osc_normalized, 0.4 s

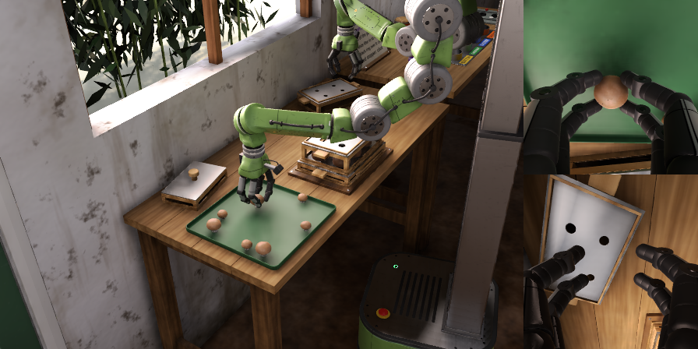R 430 -396 130, 0 0 -100, -96 26 0, 54, tips 18 -35 147, 18 35 147, -18 35 147, -18 -35 147. L 496 348 39, 0 0 -100, 26 96 0, 18, tips 19 17 146, 18 -17 146, -18 -17 146, -18 18 146. Base. Camera -37 1559 960, 33 -78 -54, -93 -36 -5

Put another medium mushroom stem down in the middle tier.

[0.000, 0.000, 0.000, 0.000, 0.000, 0.000, 0.15, 0.000, 0.000, 0.000, 0.000, 0.000, 0.000, 0.000, 0.000, 0.000, 0.000, 0.000, 0.000, -0.171, -0.384, 0.261, 0.000, 0.000, 0.000, 0.97, 0.000, 0.000, 0.000, 0.000, -0.006, -0.001, 0.000, 0.000, 0.000, 0.000, 0.000, 0.000, 0.000, 0.000, 0.000]
